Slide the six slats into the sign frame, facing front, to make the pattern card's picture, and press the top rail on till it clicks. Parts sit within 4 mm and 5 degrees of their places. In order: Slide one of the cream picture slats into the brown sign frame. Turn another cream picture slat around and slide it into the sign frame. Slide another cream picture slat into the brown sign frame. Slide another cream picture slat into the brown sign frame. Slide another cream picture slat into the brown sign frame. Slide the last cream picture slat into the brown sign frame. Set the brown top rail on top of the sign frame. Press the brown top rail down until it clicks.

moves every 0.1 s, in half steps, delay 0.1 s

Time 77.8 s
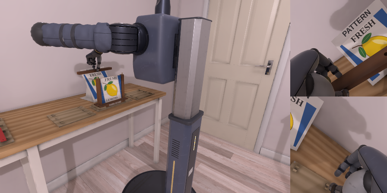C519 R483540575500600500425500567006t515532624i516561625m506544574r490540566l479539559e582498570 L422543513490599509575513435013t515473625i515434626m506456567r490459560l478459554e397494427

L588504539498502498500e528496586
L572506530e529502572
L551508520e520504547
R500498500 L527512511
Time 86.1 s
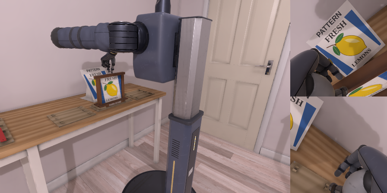C519 R483540575500600500425499567006t515532624i516561625m506544574r490540566l479539559e582497569 L438547520500600500575500434011t515472624i516434625m507457574r490460565l479461559e403497443

hold
hold
L500504500e500498502
L500516500e500502500
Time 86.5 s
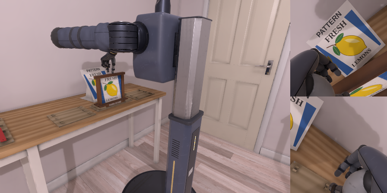C519 R483540575500600500425499567006t515532624i516561625m506544574r490540566l479539559e582497569 L438547520500600500575500434021t515478624i515428625m507457574r490460566l478460559e403497443

L500524500e500506500
L500526500e500512500
L500520500
hold
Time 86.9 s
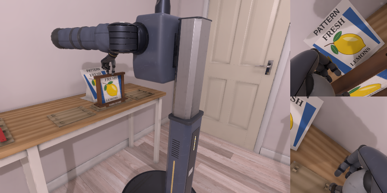C519 R483540575500600500425500567006t515532624i516561625m506544574r490540566l479539559e582497569 L438552520499600500575500434021t515479624i515428625m507457574r490460566l478460559e403498443

hold
hold
Lt500495500i500505500
hold
Lt500495500i500505500
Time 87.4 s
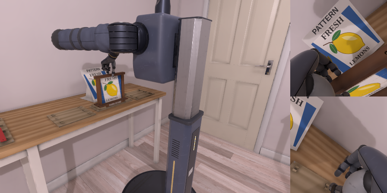C519 R483540575500600500425500567006t515532624i516561625m506544574r490540566l479539559e582498569 L438553520500600500575500434020t515478624i515429626m507457574r490460566l478460559e403498443

Lt500496500i500505500
Lt500496500i500506500
Lt500499499i500503499
L500502498t500498499i500504498m500500498r500500498l501500498
Lm500500497r500500497
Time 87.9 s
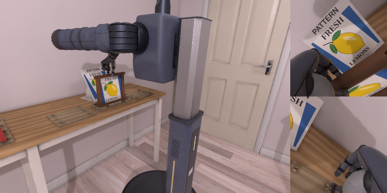C519 R483540575500600500425500567006t515532624i516561625m506544574r490540566l479539559e582498569 L438553521499600500575500434014t515473625i515433626m507457574r490460566l478460559e403498443

L502498498l500500497
L502494500t500497500i501503500m500500497r500499498
L500492500
L500492500
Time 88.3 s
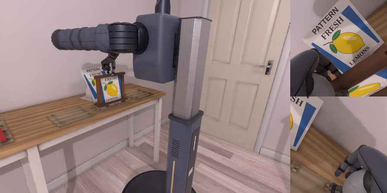C519 R483540575500600500425500567006t515532624i516561625m506544574r490540566l479539559e582498569 L438553520500600500575500434014t515474624i515434625m507456571r490460563l479460557e403498443

L500494498
Lm500500499r500500499
hold
L500498500
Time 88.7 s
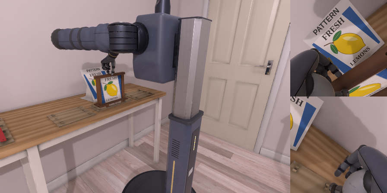C519 R483540575500600500425500567006t515532624i516561625m506544574r490540566l479539559e582498569 L438552520500600500575500434014t515473624i515433626m507456569r490459562l478460556e403498443

hold
Lt500499500i500502500
Lt500499500i500499500
Lt500501500i500498500
Lt500503500i500497500
Lt500504500i500496500
Lm500500501r500500501l500500501
Lm500500503r500500502l500500502
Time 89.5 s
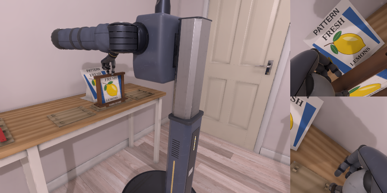C519 R483540575500600500425499567006t515532624i516561625m506544574r490540566l479539559e582498569 L438551520499600500575500434018t515476625i515430626m507456569r490459562l478461556e403498443

Lm500500504
L500492498t500507500i500494500r500500502l500500502
L500476498t500513500i500488500m499500502r500500502
L500454498
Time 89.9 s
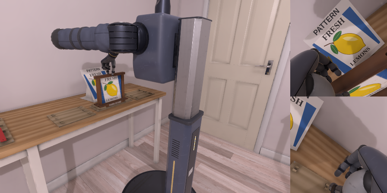C519 R483540575500600500425500567006t515532624i516561625m506544574r490540566l479539559e582498569 L438551520500600500575500434022t515479625i515427626m507457573r490459564l478461558e403498443

L497430495m500500501l501500501
L485424479m500500501
L468432454e478462445
L454442438e474466426
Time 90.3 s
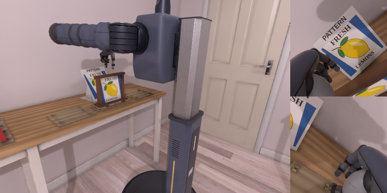C519 R483540575500600500425500567006t515532624i516561625m506544574r490540566l479539559e582498569 L437537518499600500575501434039t515490625i515416626m506457574r490459566l479461559e402491441

L452450434e477472421
L460460443
L471472461
L483484479
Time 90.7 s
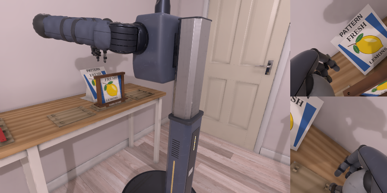C519 R483540575500600500425499566006t515532624i516561625m506544574r490540566l479539559e582497569 L427526505500600501575501434039t515491625i515416626m506457574r490459566l479461559e397485424

hold
L498500498
hold
hold
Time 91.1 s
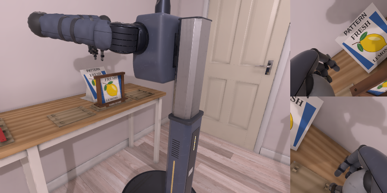C519 R483540575500600500425500567006t515532624i516561625m506544574r490540566l479539559e582497569 L425524502500600500575500434039t515491625i515416626m506457574r490459566l479461559e396485420

hold
hold
hold
hold
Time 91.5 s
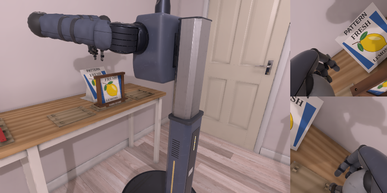C519 R483540575500600500425500567006t515532624i516561625m506544574r490540566l479539559e582497569 L425524502500600500575500434039t515491625i515416626m506457574r490459566l479461559e396485420

hold
hold
hold
hold
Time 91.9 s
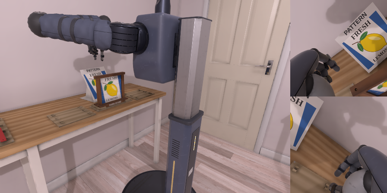C519 R483540575500600500425500567006t515532624i516561625m506544574r490540566l479539559e582497569 L425524502500600500575500434039t515491625i515416626m506457574r490459566l479461559e396485420

done
